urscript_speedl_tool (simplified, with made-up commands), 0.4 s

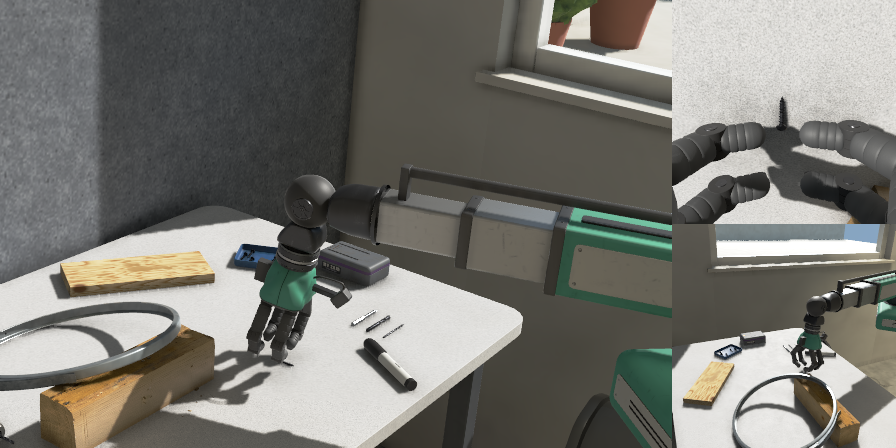R -28 801 1452, -15 99 5, -31 0 -95, 20, tips 18 -18 131, 18 17 131, -18 18 131, -18 -17 131. Camera 1571, 3 38 93, 100 -8 0

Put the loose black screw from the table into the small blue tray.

speedl(in_tool([0.000, 0.000, 0.003, 0.01, 0.04, -0.01]), a=5)
rq_move(214)
set_thumb([0.000, 0.000, 0.000])
set_index([0.000, 0.000, 0.000])
set_middle([0.000, 0.000, 0.000])
set_ring([0.000, 0.000, 0.000])
